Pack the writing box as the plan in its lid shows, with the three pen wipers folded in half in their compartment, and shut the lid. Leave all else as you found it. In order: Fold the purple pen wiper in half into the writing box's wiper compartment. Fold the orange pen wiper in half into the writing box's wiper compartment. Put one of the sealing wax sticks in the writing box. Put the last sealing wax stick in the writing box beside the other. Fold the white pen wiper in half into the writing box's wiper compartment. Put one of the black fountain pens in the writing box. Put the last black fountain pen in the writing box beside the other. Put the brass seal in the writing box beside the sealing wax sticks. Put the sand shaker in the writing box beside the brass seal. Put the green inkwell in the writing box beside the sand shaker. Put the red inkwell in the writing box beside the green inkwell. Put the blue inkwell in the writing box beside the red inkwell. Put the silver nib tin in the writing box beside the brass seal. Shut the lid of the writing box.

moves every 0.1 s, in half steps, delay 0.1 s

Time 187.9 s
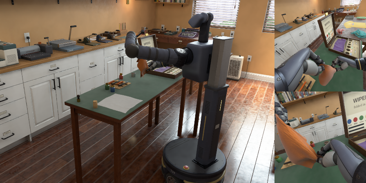C522 R526653772428561467450487586000t515536625i525548625m506549626r490543556l478542551e643655795 L508615760546587515531500405000t516463625i524452625m506453625r490457556l478458551e494586650

R517488527510490485500e508460538 L508512496499488507500
R517486529511488483500 L508514496498488509500
R517486529511488483500 L507514495498486509500
R517486529511488483500 L507516495498484509500
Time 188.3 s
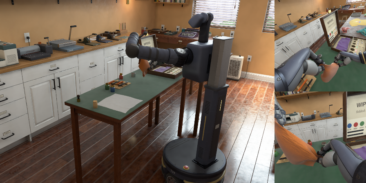C522 R530651778438571467442487581000t515536625i525548625m506549626r490543556l478542551e645646803 L509618759539590519540501408000t516463625i524452625m506453625r490457556l478458551e495586648

R516484528512488482500 L509518495497484510500
R516482528512488482500 L511518496497484510500
R517482529514486483500 L511518496497484510500
R517482529514486483500 L512520494496484512500
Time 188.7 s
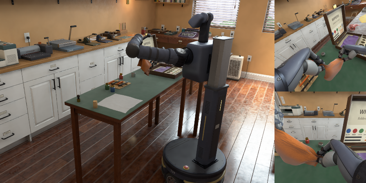C522 R534648784451581469433488574000t515537625i525548625m506549626r490543556l478542551e646637809 L511622759530593521551503414000t516463625i524452625m506453625r490457556l478458551e495585648

R516482528514488483500 L512524494493482512500
R514480527517486483500 L512524494493480512500
R514480524517486483500 L511524496493480512500e498486519
R514478524517486483500e497452516 L512524494493480512500e498484524
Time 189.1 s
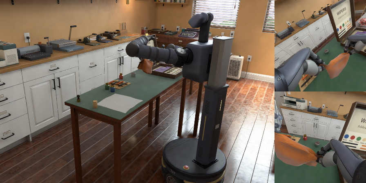C522 R537644790464590475425489565000t515537625i525548625m506549626r490543556l478542551e646628813 L513627757519596520562504422000t516463625i524452625m506453625r490457556l478458551e495583651

R512478520518486484500e496452515 L512524494493480512500e497486529
R511478519521486484500 L514524496493478512500e497486536
R510480516521484484500 L514524496492478514500
R507478513521484483500 L514524498492478514500
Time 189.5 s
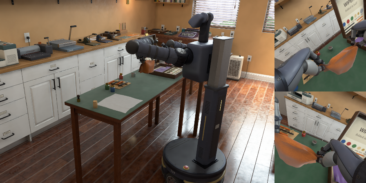C522 R540640794478596485417490555000t515537625i525548625m506549626r490543556l478542551e645618816 L515632756507598517573506432000t516463625i524452625m506453625r490457556l478458551e494580658

R507482511520486485500 L513522500493480512500
R505486507517490488500 L511518499494484508500
R502490504511492493500 L507512498495488506500
R502492501507496495500 L504506498
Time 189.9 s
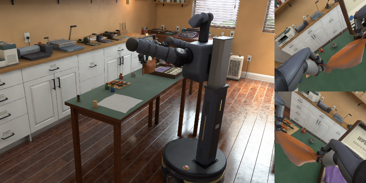C522 R542637796487599495412491547000t515537625i525549625m506549626r490543556l478542551e642613816 L517636756499599513581509441000t516463625i524452625m506453625r490457556l478458551e494578667

L503502500499498502500
hold
hold
hold
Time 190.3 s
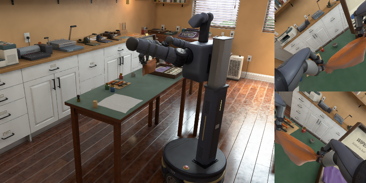C522 R542636796488599497412491546000t515537625i525549625m506549626r490543556l478542551e642612816 L517636756498599513581509442000t516463625i524452625m506453625r490457556l478458551e494578668

hold
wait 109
R501502498499500502500 L499498502497500500500
R503504500495502503500 L496496502496504502500
R504508498491508505500 L493492505491508505500
